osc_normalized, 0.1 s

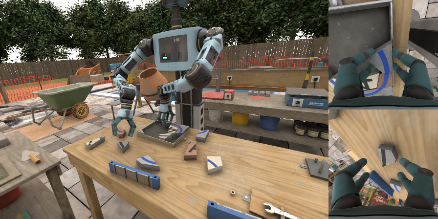R 489 -117 84, 47 13 -87, -81 46 -36, 67, tips 19 -42 131, 19 42 131, -19 42 131, -19 -41 131. L 190 -35 45, 0 0 -100, -99 11 0, 32, tips 19 23 129, 19 -26 130, -19 -23 130, -19 27 130. Base. Camera 943 489 458, -77 -54 -33, -55 83 -7

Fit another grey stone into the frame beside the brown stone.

[0.000, 0.000, 0.000, 0.000, 0.000, 0.000, -0.22, 0.000, 0.000, 0.000, 0.000, 0.000, 0.000, 0.000, 0.000, 0.000, 0.000, 0.000, 0.000, 0.000, 0.000, 0.000, 0.000, 0.000, 0.000, 0.65, 0.000, 0.060, 0.019, 0.000, -0.107, 0.047, 0.000, -0.107, 0.050, 0.000, 0.116, 0.053, 0.000, 0.000, 0.000]
